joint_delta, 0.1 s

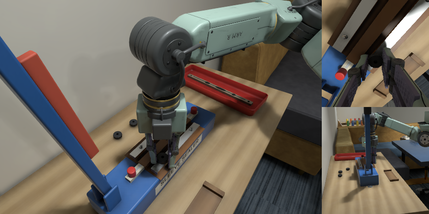R joints 28 110 -79 109 -68 93 125, 610 227 92, 0 0 -100, -66 -75 0, 24. Torso joints 540. Base. Camera 394 417 461, 58 -51 -63, -67 -74 -2

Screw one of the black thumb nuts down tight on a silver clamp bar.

R507537476500527465774492 B500500500
